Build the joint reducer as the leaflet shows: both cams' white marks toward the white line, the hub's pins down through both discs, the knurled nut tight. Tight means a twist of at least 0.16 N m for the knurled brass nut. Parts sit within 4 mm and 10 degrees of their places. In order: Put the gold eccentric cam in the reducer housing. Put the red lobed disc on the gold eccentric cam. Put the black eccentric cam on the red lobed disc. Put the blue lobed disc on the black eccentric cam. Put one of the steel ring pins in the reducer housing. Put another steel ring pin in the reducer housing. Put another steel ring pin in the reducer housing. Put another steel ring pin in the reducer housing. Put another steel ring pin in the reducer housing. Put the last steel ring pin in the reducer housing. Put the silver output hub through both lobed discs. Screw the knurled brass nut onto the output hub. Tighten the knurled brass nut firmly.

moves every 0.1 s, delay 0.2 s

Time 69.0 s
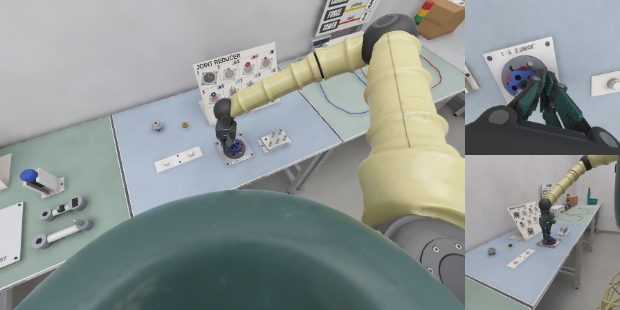C559 R494699376499600500400499509003e595575370 E488560

R500500500
hold
hold
hold
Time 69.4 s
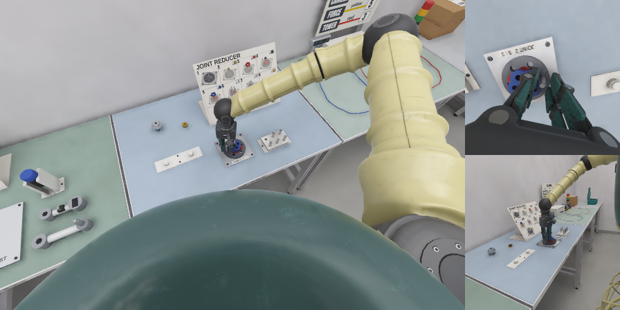C559 R494699376499600500400499509023e595575370 E488560

hold
hold
R499489500
R500478500500500499500e506490499
R503474500
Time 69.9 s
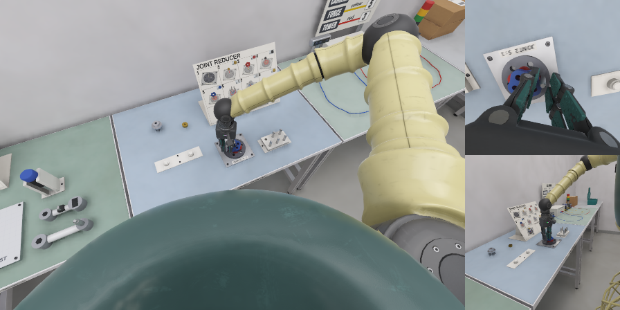C559 R494699376499600500400499509023e595575370 E488560

R508479500499499500500
R522484503499496500500
R538491506500493500500
R548495506500491500500
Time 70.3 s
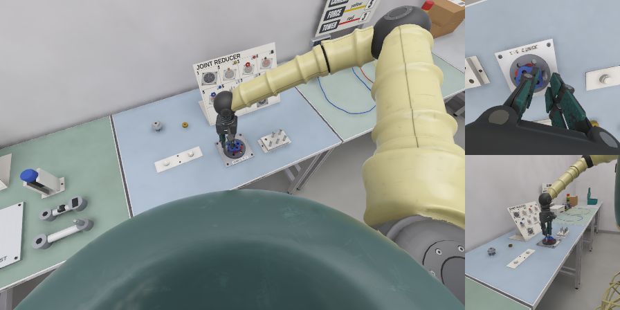C559 R496689376500600500400500509023e599570369 E488560

R553498506500490500500e546495477
R555500507500489500500e547497474
R555502507499488499500e545498473
R553505508499488499500
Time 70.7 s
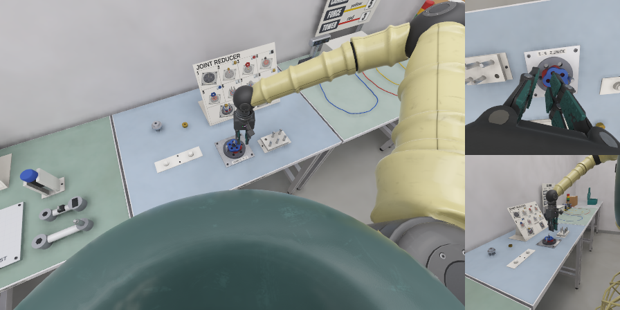C559 R514687379500600500400500496023e615566361 E488560

R551509507500490500500
R540513506500493500500
R528517503500495499500
R513520501
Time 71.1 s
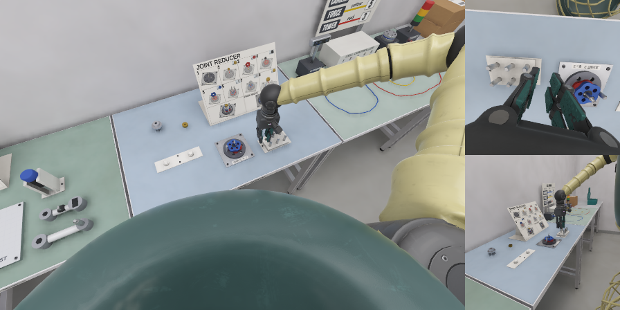C559 R538689382499600500402499479023e633566350 E488560

R503520501
R499514500
R499507499
hold
